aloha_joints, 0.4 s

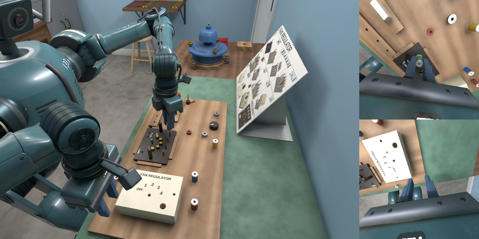R joints 126 60 -109 122 -69 91 -121, 362 -240 142, 0 0 -100, 0 -100 0, 30. L joints 107 31 -101 109 104 -83 -62, 408 86 81, 0 -1 -100, 67 -74 1, 17. Torso joints 244. Base. Camera 560 -424 548, -17 74 -65, 98 20 -3
[1.875, 0.544, -1.763, 1.896, 1.814, -1.447, -1.090, 0.15, 2.203, 1.050, -1.907, 2.129, -1.199, 1.596, -2.110, 0.27, 0.244, 0.000, 0.000, 0.000]

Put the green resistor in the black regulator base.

[1.862, 0.539, -1.770, 1.896, 1.799, -1.436, -1.086, 0.13, 2.204, 1.050, -1.907, 2.129, -1.199, 1.596, -2.110, 0.27, 0.244, 0.000, 0.000, 0.000]
